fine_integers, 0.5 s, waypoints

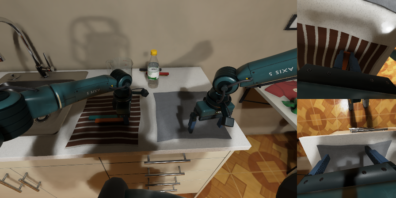R 383 -293 985, 0 0 -100, 0 100 0, 110. L 527 -7 930, 0 0 -100, -99 17 0, 19. Base. Head -12 42. Camera 111 -17 1414, 73 -15 -67, -21 -98 0
38257,-29283,98455,18,31407,-8,11000,52706,-725,93040,-20238,24025,35,1894,0,0,0,-2085,7319

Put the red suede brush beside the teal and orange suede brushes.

38256,-29284,98455,18,31408,-7,11000,52712,-717,93285,-20233,24023,34,3394,0,0,0,-2061,7315
